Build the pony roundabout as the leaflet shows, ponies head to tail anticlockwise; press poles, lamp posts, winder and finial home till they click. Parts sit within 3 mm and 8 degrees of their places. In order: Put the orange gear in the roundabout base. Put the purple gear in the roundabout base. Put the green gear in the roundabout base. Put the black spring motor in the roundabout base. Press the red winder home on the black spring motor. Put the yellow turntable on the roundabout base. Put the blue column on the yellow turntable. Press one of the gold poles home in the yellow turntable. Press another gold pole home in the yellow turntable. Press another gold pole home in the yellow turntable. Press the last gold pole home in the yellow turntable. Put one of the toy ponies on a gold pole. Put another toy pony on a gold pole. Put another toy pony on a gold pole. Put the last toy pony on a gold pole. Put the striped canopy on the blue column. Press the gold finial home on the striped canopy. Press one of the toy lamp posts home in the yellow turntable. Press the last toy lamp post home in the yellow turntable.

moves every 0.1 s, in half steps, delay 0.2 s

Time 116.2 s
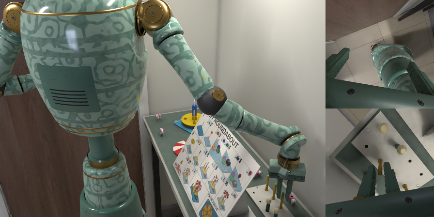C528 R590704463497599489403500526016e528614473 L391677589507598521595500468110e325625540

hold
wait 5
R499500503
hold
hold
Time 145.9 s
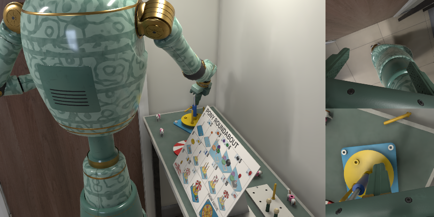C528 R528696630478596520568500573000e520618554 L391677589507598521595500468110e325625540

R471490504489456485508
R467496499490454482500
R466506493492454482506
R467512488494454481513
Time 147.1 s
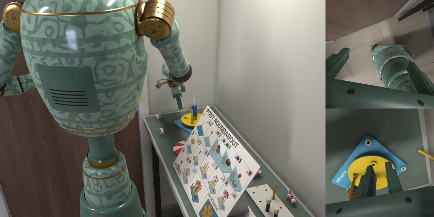C528 R508698626521598502494500600022e507622557 L391677589507598521595500468110e325625540

R500500500500500500500
hold
R499500498
R502500495 B501501500
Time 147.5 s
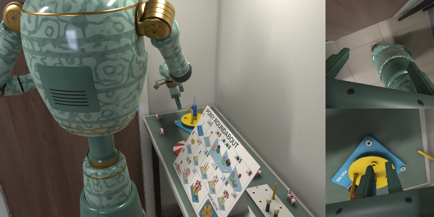C528 R507698626523597502493500600022e507622557 L391677589507598521595500468110e325625540

R504500489 B504502501
R504500485 B506503501
R507500480 B508504501
R509500475 B510505502
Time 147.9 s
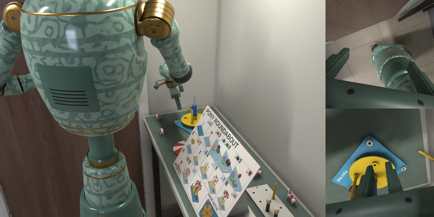C528 R507698625523597502493500600022e507623557 L391677590507598521595500468110e325625540

R510500472 B512506503
R511500469 B513506503
R509500470500502500500 B513506502
R512500471 B513506502
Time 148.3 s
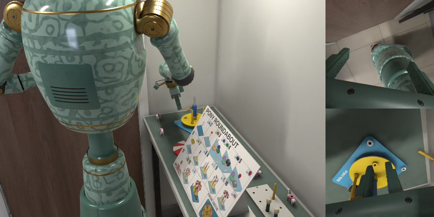C528 R507698625523597502493500600022e509625556 L389677594506598521595500469110e324625544

R509500470 B512506502
R508500473 B511505502
R506498478 B509504502
R507500484 B507504502
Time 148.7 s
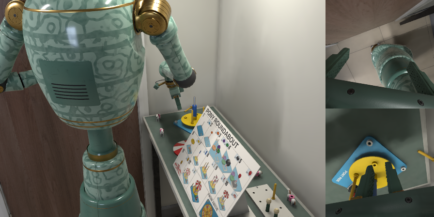C528 R507698625523597502493500600022e511627556 L387677600506598521595500469110e322625550

R504500490 B504503501
hold
hold
hold
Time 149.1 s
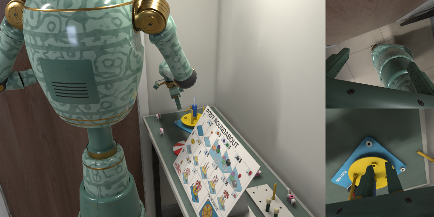C528 R507698626523597502492500600022e512628556 L386677603506598521595500470110e321625553

hold
hold
hold
hold
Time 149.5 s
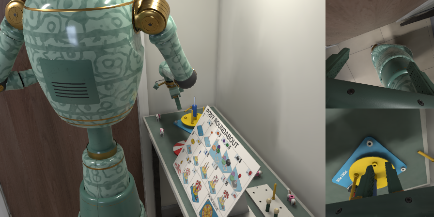C528 R507698625523597502492500600022e512628556 L386677603506598521595500470110e321625553

hold
R500498500 L500504500e490496517
Re503512497 L500512500e480496536
R500498500e505522496 L500520500e478502541
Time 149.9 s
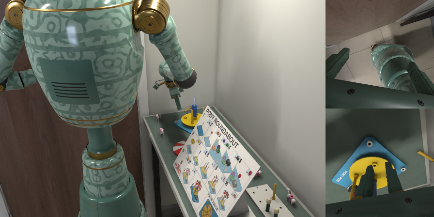C528 R507698625523597502492500600022e512628556 L386677603506598521595500470110e321625553

Re505528496 L499526498e480508541
Re505534496 L499530498e483514537
Re506536498 L500534500e486518534
Re506538498 L500536500e489522532
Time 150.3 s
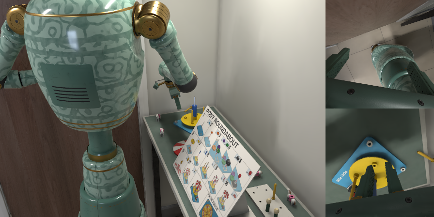C528 R507698625523597502492500600022e513632555 L386683603506598521595501470110e317625561

Re504536498 L499534498e491520530
R500500500e502534499 L499530498e492518527
Re500528500 L500524500e493514525
R500502500 L500518500e494508522
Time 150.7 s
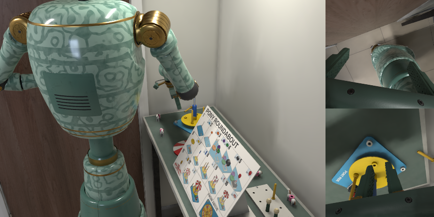C528 R507698625523597502493500600022e514641554 L386691603506598521595501470110e314630568

Le496500521
L500502500
hold
R499500498
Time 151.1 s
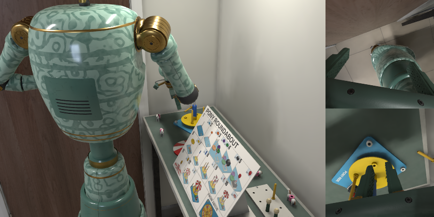C528 R507698625523597502493500600022e514645555 L386694603506598521595500470110e313632573

hold
hold
R494500502500496496500
R488502507501492487500
R479504517504484477500
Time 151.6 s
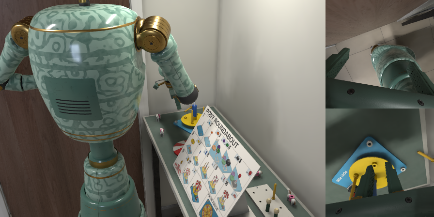C528 R507698625524597502492500600022e514645554 L386694603506598521595500470110e313631573

R471508525506476467500
R476514531509468464500
R488518535510464466500
R503524538512462471500
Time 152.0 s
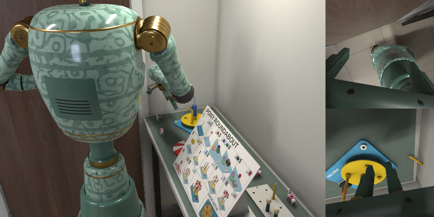C528 R502700630541591510478500597022e510646558 L386694603506598521595500470110e313631573

R516526543514458475500e527478519
R529524544511454480500
R537520543511454485500
R540516540509454490500
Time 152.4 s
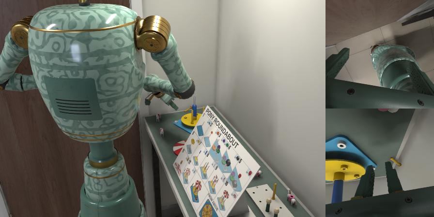C528 R503705639554578532449500586022e511643563 L386694603506598521595500470110e313631573

R539512536507454495500
R528508527506466498500
R517504515504480498500
R507500508500490500500
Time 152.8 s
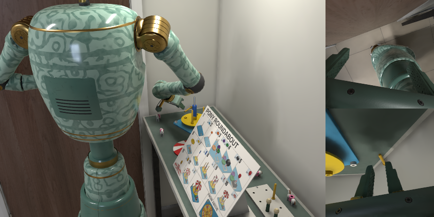C528 R511708647545571553424500564022e521637564 L386694603506598521595500470110e313631573

hold
hold
R501500497
hold
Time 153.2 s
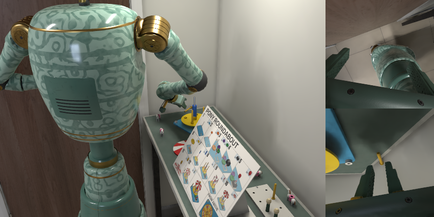C528 R512708649542571557419500559022e524635564 L386694603506598521595500470110e313631573

hold
R505506507
R510514513502502499497
R515526522502504499500e481498523
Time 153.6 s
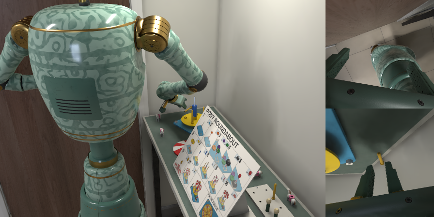C528 R513709649542571557419500559022e524635564 L386694603506598521595500470110e313631573

R520532527
R520528527500502500500
R514522518
R508514510
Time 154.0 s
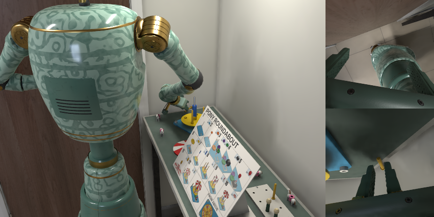C528 R516715654543570556421500561019e520635568 L386694603506598521595500470110e313631573

R504506505501500502497
hold
R502500499500500500500
hold
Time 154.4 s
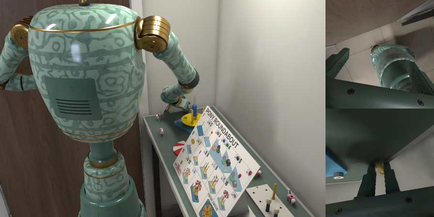C528 R518717656543571556421499561016e516635571 L386694603506598521595500470110e313631573

R500500500500500500484
hold
R500500500
hold
hold
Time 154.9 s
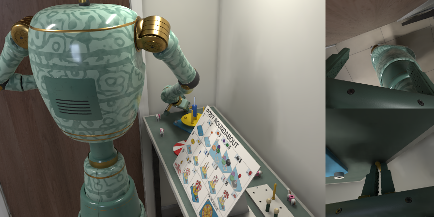C528 R518717656543571556421499561006e516635571 L386694603506598521595500470110e313631573

hold
R500496500
R500490500
R499474498498498501500
R500462496496496502500
R503468486487492510500
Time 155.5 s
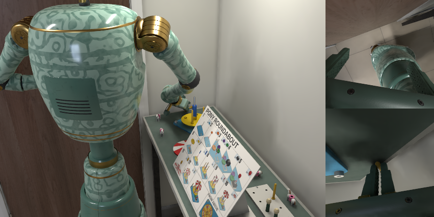C528 R518717656543571556421499561006e517635571 L386694603506598521595500470110e313631573

R503480475476484516500
R505486470469478519500e556458494
R503490466465476521500e550454501
R501488465464476519500
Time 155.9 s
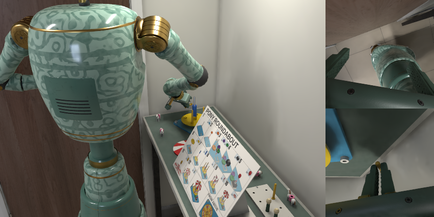C528 R518710653534578552417500555006e527631568 L386694603506598521595500470110e313631573

R500484463464476517500
R498478464464474517500
R495472467463470515500
R492464471465464510500
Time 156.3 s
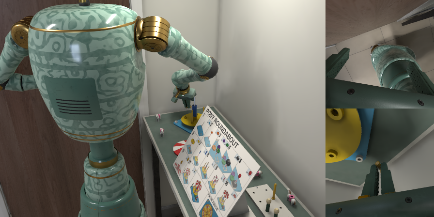C528 R519707646515593534408500539006e536622568 L386694603506598521595500470110e313631573

R492460475468460507500
R492462480474456504500
R495464483481454501500
R500470485485452500500
